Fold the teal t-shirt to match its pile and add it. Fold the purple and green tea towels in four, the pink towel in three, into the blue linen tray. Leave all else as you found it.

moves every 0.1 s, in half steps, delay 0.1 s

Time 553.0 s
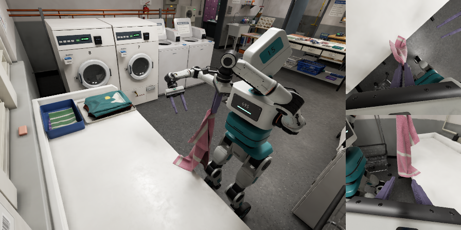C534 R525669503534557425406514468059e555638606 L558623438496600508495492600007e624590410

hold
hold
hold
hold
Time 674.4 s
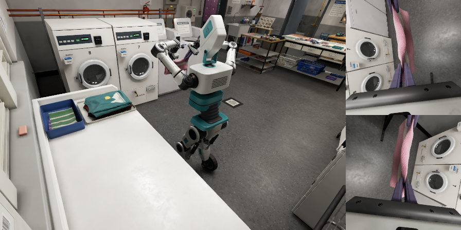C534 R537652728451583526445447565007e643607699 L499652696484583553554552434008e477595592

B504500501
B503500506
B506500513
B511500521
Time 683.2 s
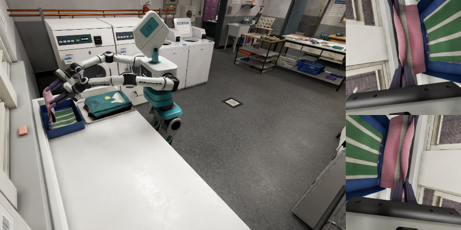C534 R280668543442546433462412472007e366631647 L310667502417546467538588527007e439623515

L500500502
R500498500
L500500500
hold
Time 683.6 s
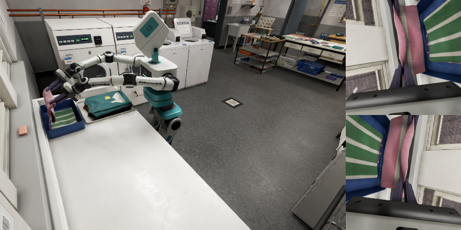C534 R280667543442546433462412472007e366631647 L310667502417546467538588527007e439623515

hold
hold
hold
hold
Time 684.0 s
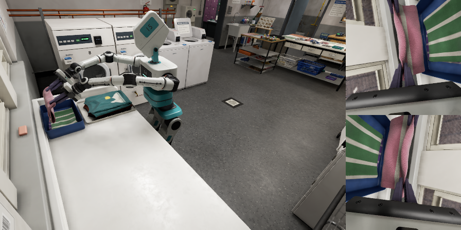C534 R281667543442546433462412472007e366631647 L310667502417546467538588527007e439623515

R496506497 L496504499
R492512497 L492512497
R488518496498502502500 L488520496
R488522496 L487524494500502502500
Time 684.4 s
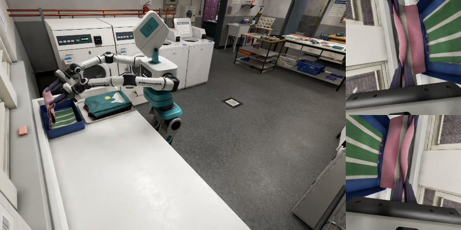C534 R280669542442546433462412472007e366632646 L310669502418546467538588527007e439624515

R489526494 L488526496
R491526495 L490528497
R492528497 L492528497500500500500
R494528499500500500500 L494530497
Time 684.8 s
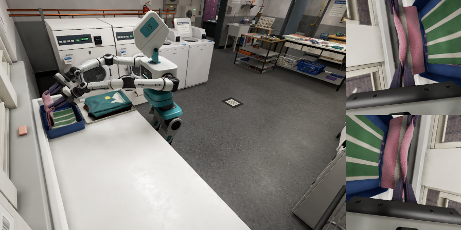C534 R277675541441546434462412473007e366635643 L307675501417546468538588527007e437629517

R496530497500500498500 L496528497500500498500
R498530498501500496500 L498530498502500498500
R500530498503500496500 L498528500502500498500
R500526500503500496500 L500528502503500496500
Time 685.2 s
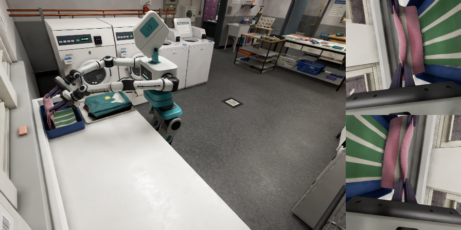C534 R277682541442548434460413472007e366639641 L306682501418548469540587528007e436634518

R505524505503500496500 L505524505503500494500
R513522510503500494500 L513522508503500494500
R518520515505500495500 L519520511503500494500
R520520515505500495500e500482516 L522520513505500493500
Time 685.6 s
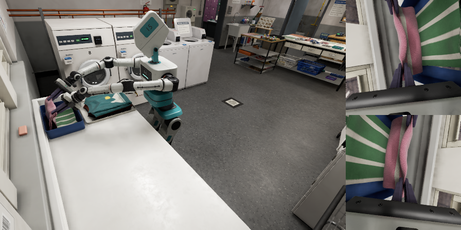C534 R278686542444551435457415471007e366641641 L308687502420551470543585530007e435636518

R522520515505500493500e498482514 L522520515507500491500
R520520515505500491500e498496514 L520520515507500491500
R518520515508500489500e499498508 L518520513505500491500
R521522511508500489500e499496504 L518520513506500489500
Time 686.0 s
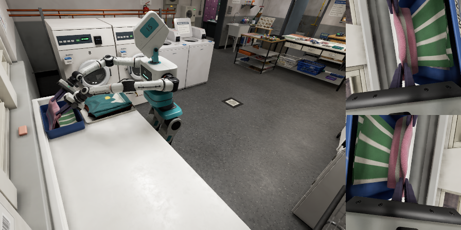C534 R283691545447557437452419467007e365638645 L313692505423558472548581534007e437634516

R521520511508500489500 L518520513508500489500
R520522513508500489500 L520520513508500489500
R518520515508500489500 L518520513508500489500
R518520515508500487500 L518522513510500487500
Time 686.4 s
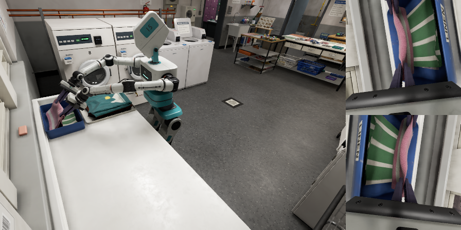C534 R287695547451563440447424463007e365638646 L316695508427564475553576537007e437634514

R518520513510500487500 L518522513510500487500
R519522511510500487500 L518520513508500487500
R519520511510500487500 L520522513508500487500
R518522513508500487500 L518522515508500487500
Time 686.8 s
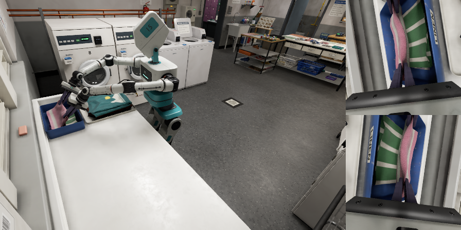C534 R291700551457572445440432458007e365638646 L320700511434572479561568542007e438635514

R516522512508500487500 L518522513510500487500
R516522512508500487500 L518522513510500489500
R515518510508500489500 L515518510507500491500
R511512508507500493500 L511512508505500493500
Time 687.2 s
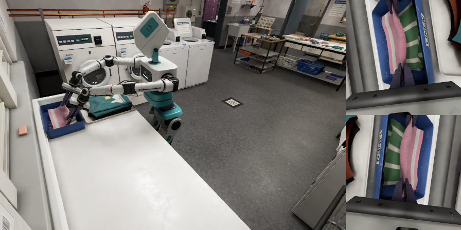C534 R295705553464578449434440455007e365639645 L324705513440578484566560546007e438637513

L505506505503500494500
hold
R502500500
hold
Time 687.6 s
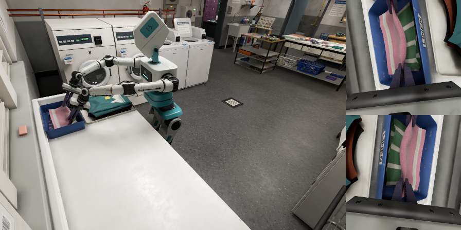C534 R295706554466580451433443453007e366639644 L325706514442580485567557547007e437638514

hold
hold
hold
L502500500
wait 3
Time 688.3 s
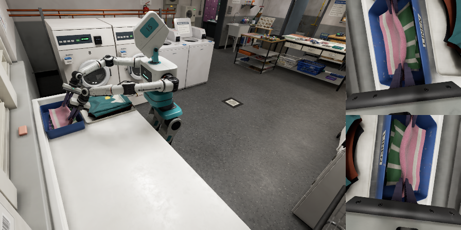C534 R296706554466580451433442453007e365639644 L325706514442580485567557547007e437638514

hold
R500502500 L502502500
R502506500500500498500 L502506502
R504508503 L502508502502500498500
R504508503503500496500 L504508503503500496500
R502510502 L504508501
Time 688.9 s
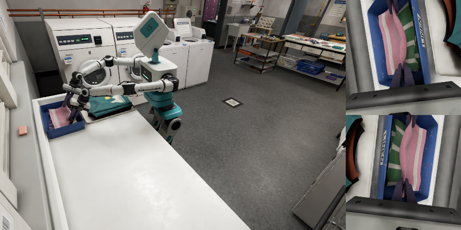C534 R296707554466580451432443453007e365639645 L325707514443581486568556547007e437638514

R502510502503498496500 L502508500503498496500
R502508502 L502508500
R502506502502500498500 L502504502500500498500
hold
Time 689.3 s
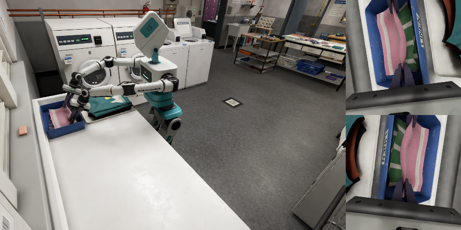C534 R296709555468582452432445452007e366640644 L326709515444582486568555548007e437639515

hold
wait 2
R500500500500500500520 L502500498500500500520
hold
L500500500
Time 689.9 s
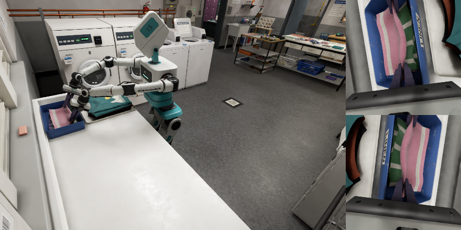C534 R296709555468582452432445452007e366640643 L326709515444582486568555548007e437639514

hold
hold
hold
hold
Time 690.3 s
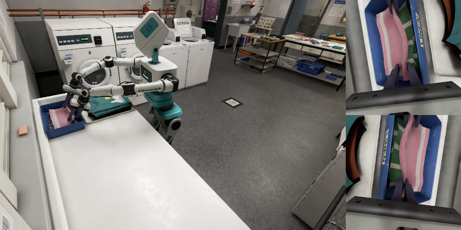C534 R296709555468582452432445452007e366640644 L326709515444582486568555548027e437639515

hold
hold
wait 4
R502496502500500498500 L500498500500500498500
R504490503 L502494500502500498500
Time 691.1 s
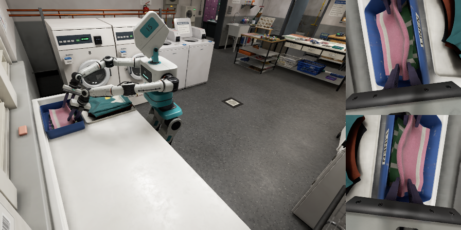C534 R296709555468582452431445452027e366640643 L326709514444582486569555548027e437639515

R507482507502500498500 L510486503503500496500
R515478510503500496500 L515478508503500496500
R517474510503500496500 L516472512503500496500
R515474510503500496503 L516472512503500496503
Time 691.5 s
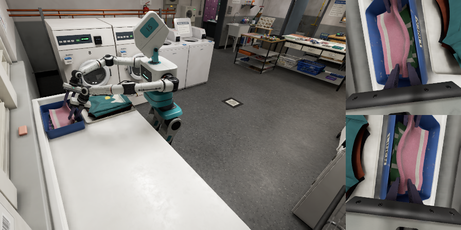C534 R299705556470583453430447451027e365638645 L328706516446583488570552549027e438637514

R513472510 L513472510
R513472510502500498504 L511472508500500498504
R511472508 L511470508e507472495
R509472507500500498503 L511472508502500498500e507474495
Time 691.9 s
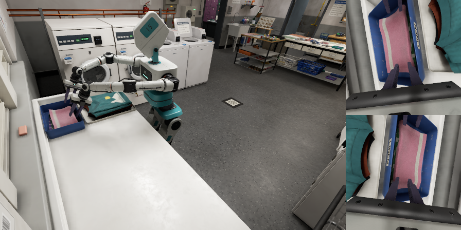C534 R302699558471584455430449451031e366634649 L331699518447584488571551549031e439632511

R509470507500500498500 L509472507
R509470505500500498503 L509472505500500498505
R509470505 L509470505
R509470505 L507470505
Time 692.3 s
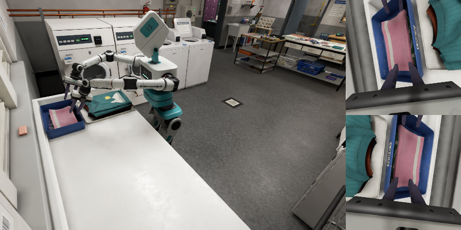C534 R303694560472585455429450451036e366630651 L333694519448585489571550550036e441627510

R507470505 L507470507
R507470505500500500505 L507472507500500500505
R507472505 L507470505
R507470505 L508470503
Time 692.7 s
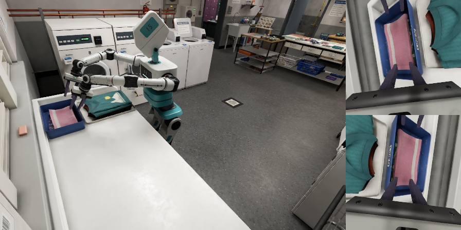C534 R305686561472585455429450451041e366627653 L335686521448585489571550550041e442623510

R507470505 L506468503
R505470505500500500505 L505468505500500500505
R506468503 L507470505
R506470503 L505470505
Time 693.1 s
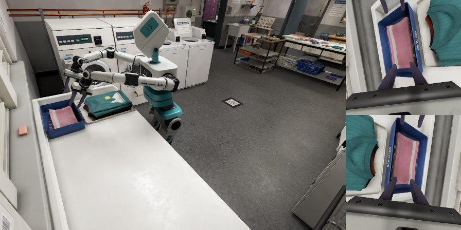C534 R307679562472584455429450451046e367624655 L336680521448585489571550550046e444619509

R506470503 L505470505
R504470503500500500504 L504470503500500500504
R504476503 L504474503
R502482502 L502482500
